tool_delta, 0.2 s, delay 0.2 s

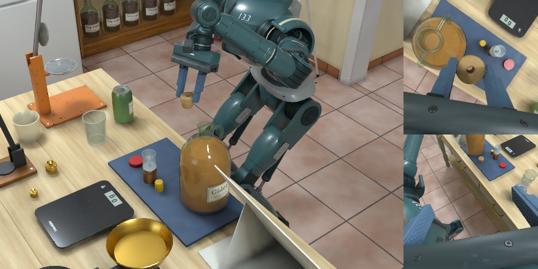R -33 592 1756, 11 57 -81, -96 -14 -23, 110. L -24 749 1163, -19 93 -32, -84 1 54, 38. Base. Camera 1054, 1 60 80, 100 -1 0

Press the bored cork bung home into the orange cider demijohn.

R500500500 L503443490502500495462 B500500500
